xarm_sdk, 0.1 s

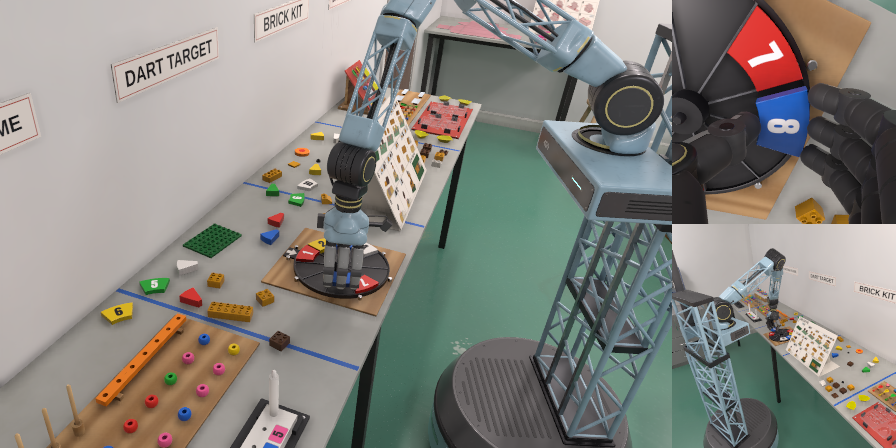R 658 153 52, 1 6 -100, 3 100 6, 40, tips 0 -32 176, 30 28 178, 0 31 178, -30 27 178. Base. Camera 706 1174 826, -2 -85 -53, -100 -1 6
arm.set_servo_cartesian([657.5, 153.3, 51.7, 176.6, 0.5, 178.3])
arm.set_gripper_position(221)
arm.move_thumb(0.0, -32.3, 175.7)
arm.move_index(30.3, 28.1, 178.1)
arm.move_middle(0.0, 30.7, 178.3)
arm.move_ring(-30.3, 27.4, 177.9)
base.move(0.0, 0.0, 0.0)

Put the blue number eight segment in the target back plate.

arm.set_servo_cartesian([657.1, 153.5, 45.8, 176.5, 0.7, 178.1])
arm.set_gripper_position(141)
arm.move_thumb(0.0, -26.5, 174.2)
arm.move_index(30.3, 27.3, 177.9)
arm.move_middle(0.0, 25.7, 177.3)
arm.move_ring(-30.3, 26.8, 178.0)
